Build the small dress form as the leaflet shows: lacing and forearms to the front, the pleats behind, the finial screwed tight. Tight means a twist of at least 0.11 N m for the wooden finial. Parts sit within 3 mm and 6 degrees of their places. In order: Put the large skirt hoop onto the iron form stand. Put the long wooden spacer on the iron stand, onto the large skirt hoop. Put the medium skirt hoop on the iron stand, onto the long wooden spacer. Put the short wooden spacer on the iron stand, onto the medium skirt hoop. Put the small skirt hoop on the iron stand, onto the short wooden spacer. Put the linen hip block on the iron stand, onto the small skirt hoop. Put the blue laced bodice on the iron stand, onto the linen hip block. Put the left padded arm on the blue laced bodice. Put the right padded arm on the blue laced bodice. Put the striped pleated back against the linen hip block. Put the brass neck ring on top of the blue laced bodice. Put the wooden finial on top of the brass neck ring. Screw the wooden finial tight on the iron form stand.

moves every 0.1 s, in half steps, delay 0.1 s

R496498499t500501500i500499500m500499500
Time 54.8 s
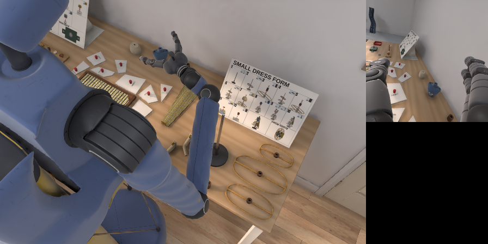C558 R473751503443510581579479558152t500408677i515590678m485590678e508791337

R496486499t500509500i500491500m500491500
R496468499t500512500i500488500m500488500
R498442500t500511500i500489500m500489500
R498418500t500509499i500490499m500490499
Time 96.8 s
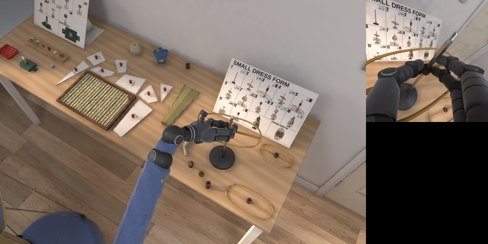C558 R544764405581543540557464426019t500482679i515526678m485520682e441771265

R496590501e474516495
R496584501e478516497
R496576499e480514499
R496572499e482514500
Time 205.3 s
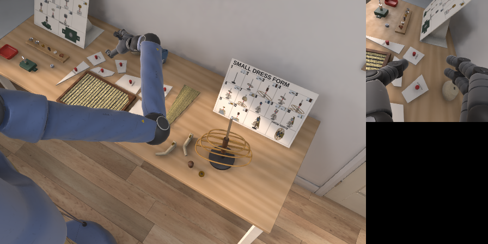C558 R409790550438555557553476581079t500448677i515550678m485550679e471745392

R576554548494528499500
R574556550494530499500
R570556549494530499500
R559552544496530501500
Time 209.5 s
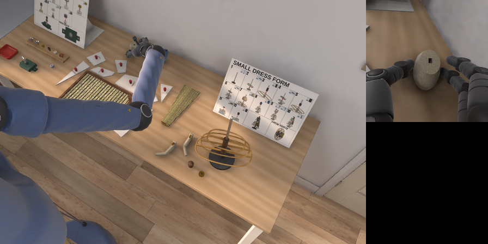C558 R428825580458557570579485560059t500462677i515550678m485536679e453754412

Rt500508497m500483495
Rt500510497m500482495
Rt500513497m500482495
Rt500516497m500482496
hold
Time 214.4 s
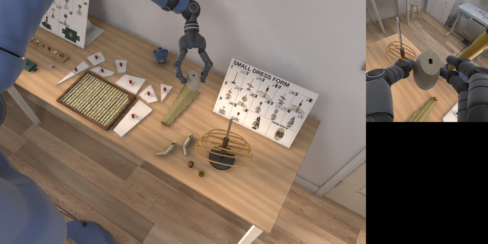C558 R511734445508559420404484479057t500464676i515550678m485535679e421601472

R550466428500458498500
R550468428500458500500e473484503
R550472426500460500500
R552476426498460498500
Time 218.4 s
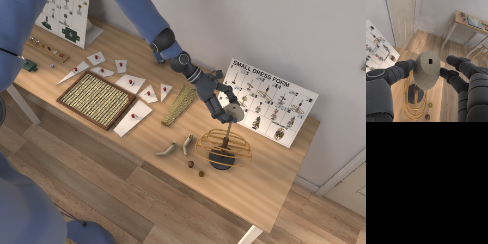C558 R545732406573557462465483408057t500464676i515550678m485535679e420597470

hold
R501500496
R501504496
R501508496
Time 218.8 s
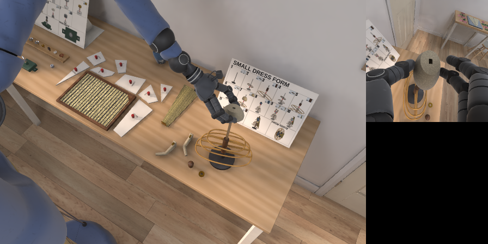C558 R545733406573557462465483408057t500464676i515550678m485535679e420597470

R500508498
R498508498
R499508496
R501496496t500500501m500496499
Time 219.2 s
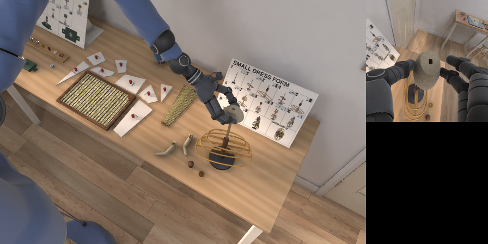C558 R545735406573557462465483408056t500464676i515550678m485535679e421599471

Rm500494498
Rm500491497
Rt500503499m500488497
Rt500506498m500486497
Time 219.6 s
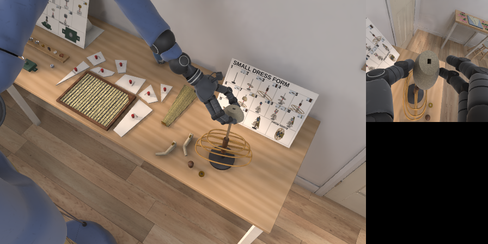C558 R545734406573557462465483408059t500461678i515550678m485535678e421598470

Rt500508496m500485497
R498496498
R498494498
R498492498502498502500t500503501m500498500
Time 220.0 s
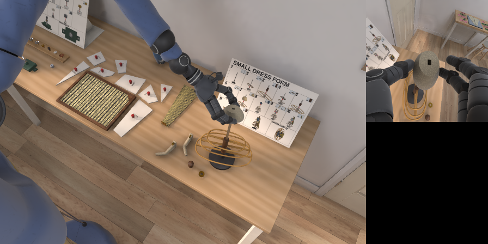C558 R545734406573557462465483408058t500462676i515550678m485534678e421598470

R498492498504496502500t500505502m500497500
R499492496508494503500t500508502m500496500
R501496494t500510501m500493499
R501502496504498501500t500511499m500490498
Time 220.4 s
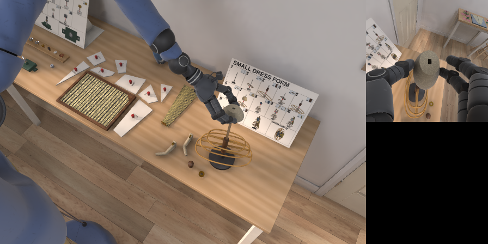C558 R545733406573559466468485406058t500463678i515550678m485536679e421596470

R501506496t500510497m500486497
R500504498
R498504498
R499504496
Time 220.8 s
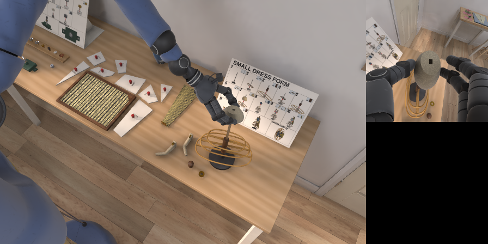C558 R545734406573559467469486406056t500465678i515550678m485537679e422597469

R499504496
R501504496
R501504496
R501504496
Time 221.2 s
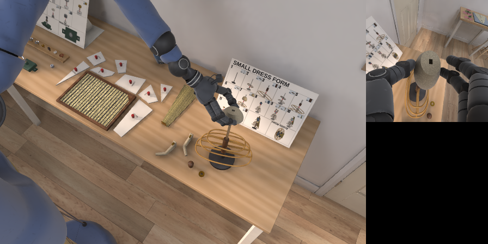C558 R545736406573559467469486406056t500465678i515550678m485537679e422597469

R501504496
R499504496
R498506498
R498506498
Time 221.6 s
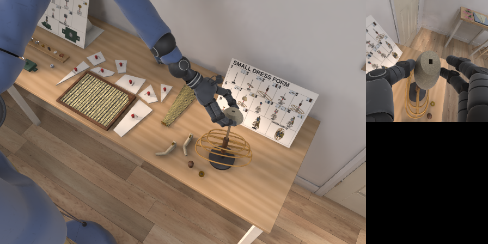C558 R544737406573559467469486406056t500465678i515550678m485537679e423598469

R501504496
R501502496
R501504496
R501504496
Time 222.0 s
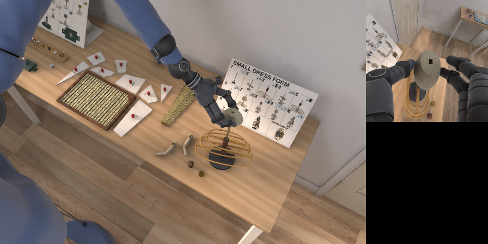C558 R544739406573559467469486406056t500465678i515550678m485537679e424599470

R501504496
R499502496
hold
hold
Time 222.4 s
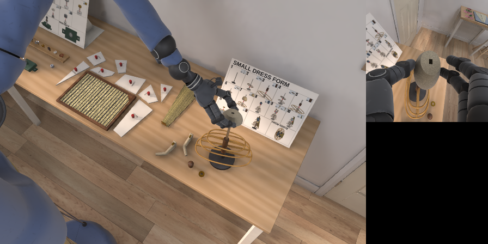C558 R545740406573559467469486406056t500465678i515550678m485536679e425600470

R501502496
R501520496
R499544496
R499566496
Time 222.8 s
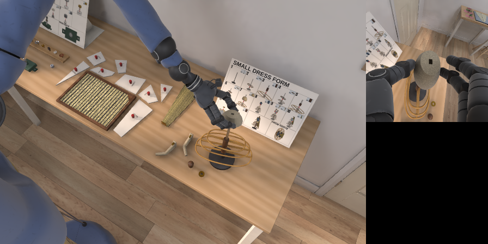C558 R545743406573559467469486406057t500464678i515550678m485536679e426601470

R501578496
R501580496t500500498m500494498
R499574496t500499497m500491497
R499566496500498500500t500500496m500488496
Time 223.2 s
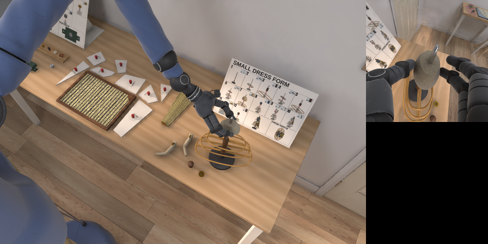C558 R545759406573559466468486406058t500463677i515550678m485536679e434612469

R498558498t500503497m500486496
R498552500t500506498m500485496
R498546502t500509501m500484497
R498540502
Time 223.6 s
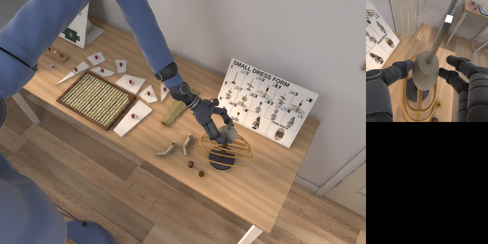C558 R545771405573559467469485406058t500461675i515550678m485534677e442621468

R498532502
R498524500m500499501
R498516498m500497500
R500508498m500495500
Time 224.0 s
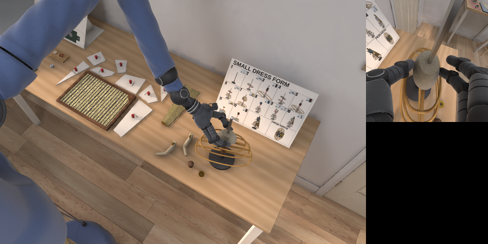C558 R544778406573559467469485406058t500463677i515550678m485536679e446626467

Rm500491499
Rm500487497
R499502496m500483496
Rt500504499m500497499
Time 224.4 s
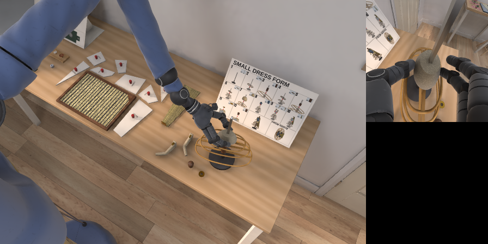C558 R544778406574559467469486406057t500464677i515550678m485536679e447627467

Rt500502500m500499500
Rt500499500i500501500m500502501
Rt500498500i500503500m500502501
Rt500497500i500504500m500503500
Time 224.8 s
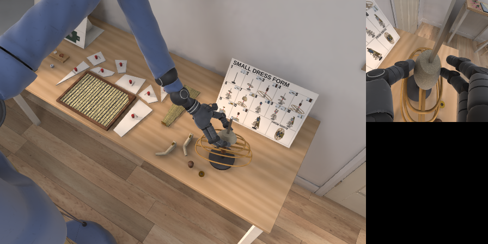C558 R544778406574559467469486406060t500462677i515551678m485538679e447627467

Rt500496500i500505500m500504500
Rt500483500i500512500m500514499
Rt500482500i500513500m500516499
Ri500508500
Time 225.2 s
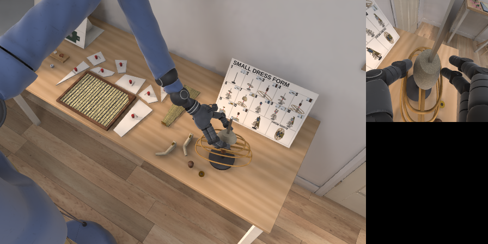C558 R544779406573559467469486406078t500453677i515559679m485546679e447627467

Ri500501499
Rt500499500i500496500
Ri500494500
R496498499i500493500
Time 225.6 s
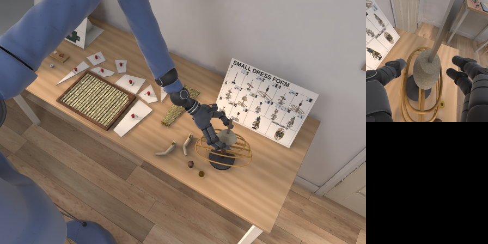C558 R544778406573559467469486406093t500443677i515562678m485555678e447627467

R481494506
R462488515
R438478526e474476511
R421470534
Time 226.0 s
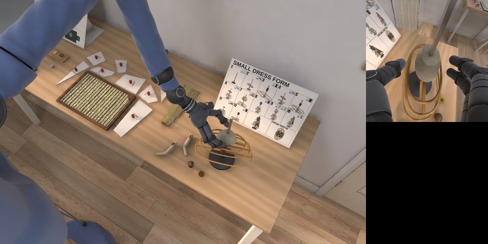C558 R539777408573559467469486406090t500443677i515556678m485556678e445625467

R411468537496492503500
R412472539491484509500
R424478539488476513500
R434484540486470514500
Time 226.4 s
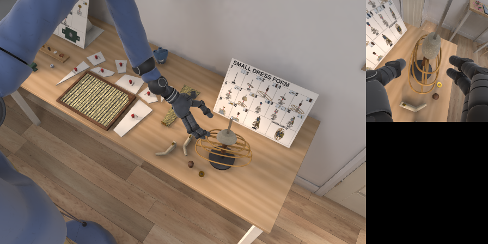C558 R521771417574561471478481404090t500443677i515556678m485556678e437615470

R437496550488468515500
R435504568492472513500e473478505
R439516583499478510500e481490506
R444524590503484506500e491504505
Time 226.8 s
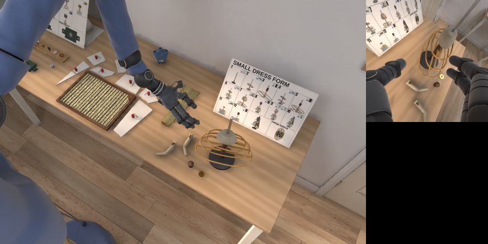C558 R508771430573566482500473404090t500443677i515556678m485556678e430608471

R452532591510488501500
R456534593514490498500
R458534591517490496500
R460534594519490494500
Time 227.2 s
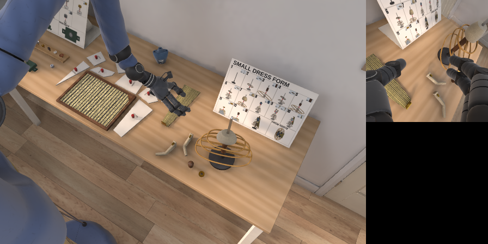C558 R498778450573567492509479403090t500443677i515556678m485556678e429610472

R460534594523490495500e517552510
R457534595525488495500e517558510
R458532593525486493500
R456532593525484493500
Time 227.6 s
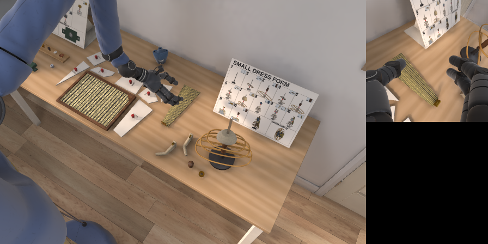C558 R490785471576565507515494401090t500443677i515556678m485556678e431618474

R456530593525482495500
R456526591525482497500e528564500
R454526593527480497500e526564499
R452524593527478497500e535568492
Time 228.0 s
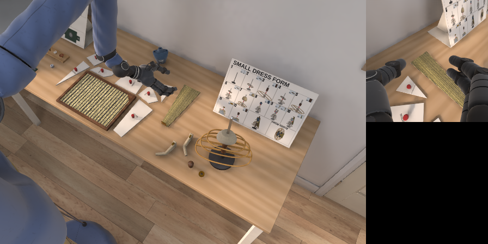C558 R480792492576559526526509404090t500443677i515556678m485556678e437630474

R450522592524476499500e566572470
R450520590524476501500e573572463
R450520590522476501500e561568468
R448516592520476501500e559564465
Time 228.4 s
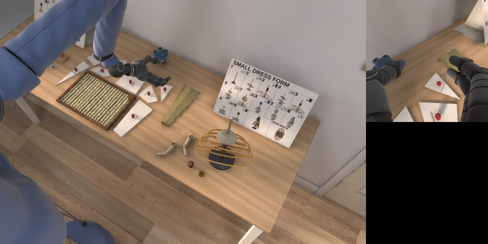C558 R470796512571553546540524411090t500443677i515556678m485556678e447643470

R444516592518478500500e551560462
R442514587514480502500e542552469
R447510580510484499500e541556463
R448508572506490499500e551574450
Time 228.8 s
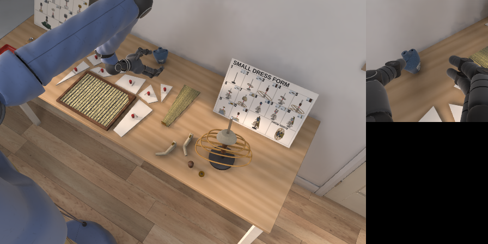C558 R459800532564548560551532420090t500443677i515556678m485556678e458657462

R460502561502494498500e559588435
R466504548498498498500e551604432
R480500534497504496500e538612436
R476500529496506498500e514602457
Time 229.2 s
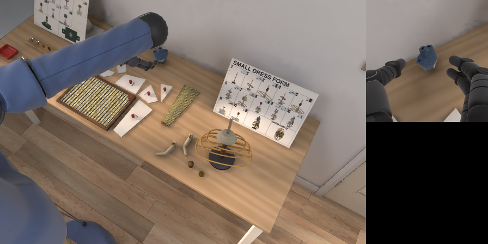C558 R452801544564547560553530420090t500443677i515556678m485556678e471678448

R476502527494506497500e500598466
R476500527495506495500e489592474
R479500523494508497500e477596477
R484498518492512497500
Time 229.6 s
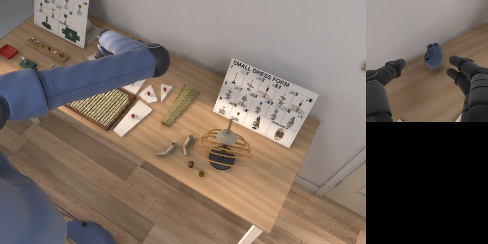C558 R448802551569549554549524416090t500443677i515556678m485556678e472702438

R486498516490516497500
R486496516488516496500e436616482
R486498512486520498500e423618484
R491498509486522498500e416602493
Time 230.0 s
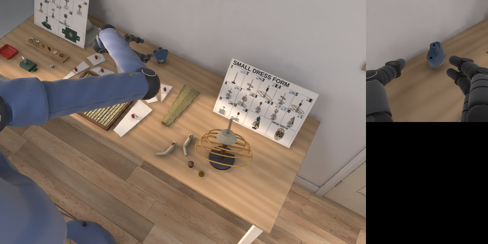C558 R446803555575553541539516409090t500443677i515556678m485556678e462728432

R491498509486522498500e412578511
R493498507486524498500e412558525
R493498505486522498500
R496496503490518499500
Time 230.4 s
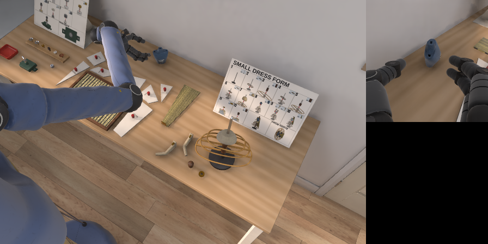C558 R445803556579557522523505403090t500443677i515556678m485556678e442749431

R498494502494510499500
R498494498498504500500
R498494498
hold
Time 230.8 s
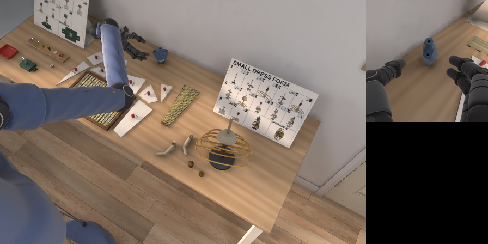C558 R444803557580558514516501401090t500443677i515556678m485556678e433753434

hold
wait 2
R501494496
hold
hold
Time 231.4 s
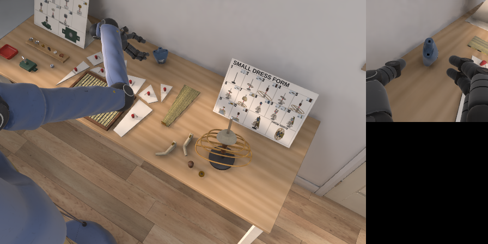C558 R444803557581558514516501401090t500443677i515556678m485556678e433753434

hold
R510506499500502500500
R522518501
R534530504498504500500
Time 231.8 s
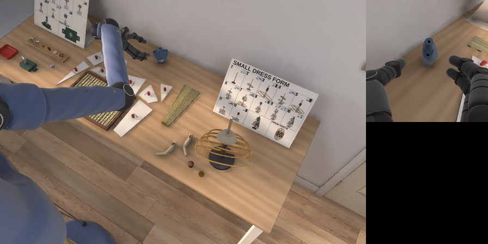C558 R446805557581558513515501401090t500443677i515556678m485556678e433753435

R542538503498504500500
R542540503500504500500
R542536501
R538532501
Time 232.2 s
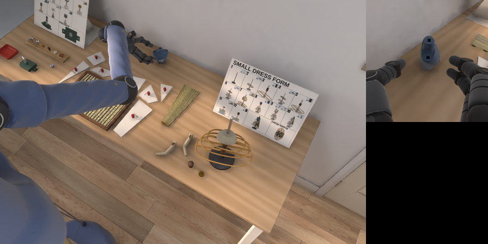C558 R454813558582557510513500401090t500443677i515556678m485556678e437747439

R534528500
R530524502
R524520501
R520516501
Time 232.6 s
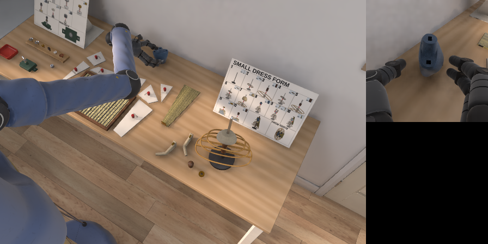C558 R462820559582557510512500401090t500443677i515556678m485556678e441741441

R516512498
R512510498
R510506497
hold
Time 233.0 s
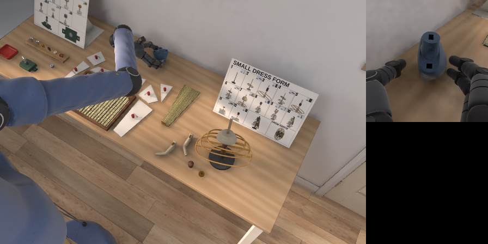C558 R465824560581557510513500401090t500443677i515556678m485556678e442738443

hold
R499494496500500500500
hold
Rt500502500i500496500m500496500
Rt500503500i500495500m500495500
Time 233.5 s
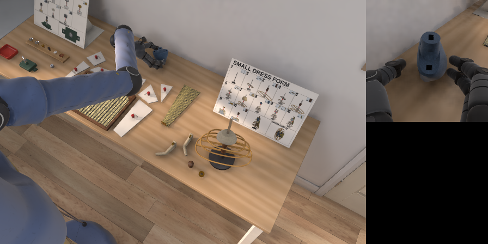C558 R466824560581557510513500401090t500443677i515556678m485556678e442738443

hold
Rt500504500i500495500m500495500
Rt500504500i500495500m500495500
Rt500504500i500495500m500495500
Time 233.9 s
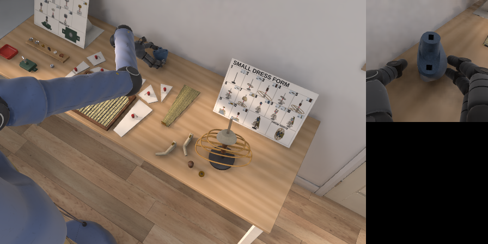C558 R465824560581557510513500401081t500447677i515550678m485550678e442738443

Rt500504500i500495500m500495500
Rt500505500i500495500m500495500
Rt500505500i500495500m500495500
Rt500505500i500495500m500495500
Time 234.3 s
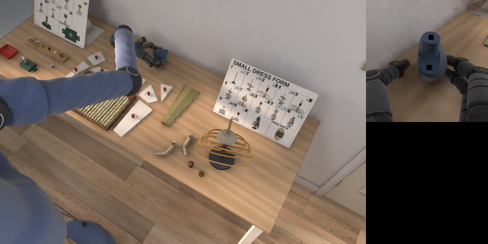C558 R465824560581557510513500401070t500452677i515545678m485545678e442738443

Rt500505500i500495500m500495500
Rt500505500i500499500m500495500
Rt500505500i500501500m500495500
Rt500505500m500495500
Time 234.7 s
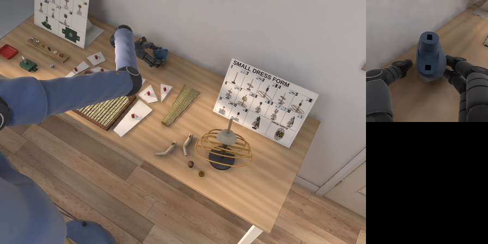C558 R466824560581557510513500401060t500458677i515541678m485539678e442738443

Rt500506500m500495500
Rt500506500m500494500
Rt500506500m500495500
Rt500506500m500499500
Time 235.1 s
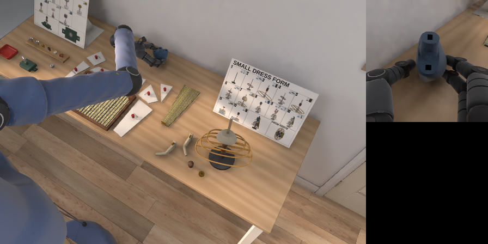C558 R465824560581557510513500401051t500465677i515543678m485534678e442738443

Rt500506500
Rt500502499i500499499m500498499
Rt500505498i500495499m500493498
Rt500510496i500491498m500488497
Rt500513496i500489499m500487497
Rt500513496
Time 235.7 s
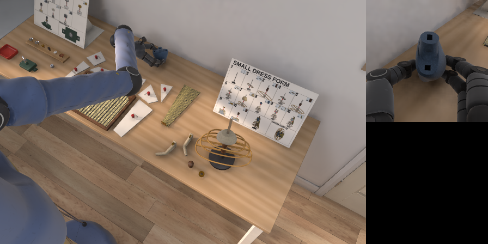C558 R465824560581557510513500401044t500470676i515540677m485532678e442738443

Ri500491499m500487497
Rt500513496
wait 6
R499476496
R499456496500498500500
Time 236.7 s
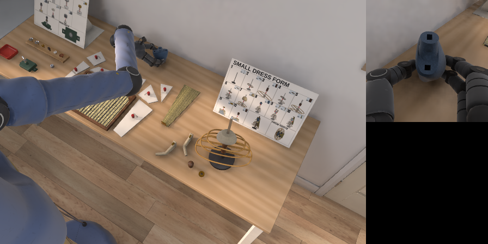C558 R465824560581557510513500401043t500470676i515539678m485531678e442738443

R501448494501490494500
R503452490500480488500
R506466487500472484500
R510476485500468482500
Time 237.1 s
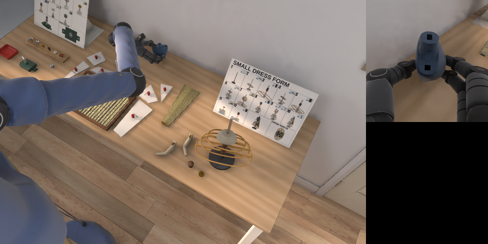C558 R466815559583554517520499402043t500470676i515539678m485531678e448735440

R517482478502466482500
R523480475502466484500
R530478470501470490500e555370523
R535474466501472492500e540358535
